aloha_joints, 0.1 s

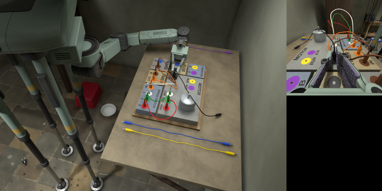R joints -74 71 79 88 31 101 83, 631 58 81, -33 -92 -22, -94 34 0, 11. Torso joints 603. Base. Camera 405 -749 845, 5 65 -76, 100 -8 0
[-1.286, 1.236, 1.387, 1.537, 0.543, 1.757, 1.446, 0.09, 0.603, 0.000, 0.000, 0.000]

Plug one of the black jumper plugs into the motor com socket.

[-1.287, 1.225, 1.396, 1.534, 0.562, 1.757, 1.458, 0.00, 0.602, 0.000, 0.000, 0.000]
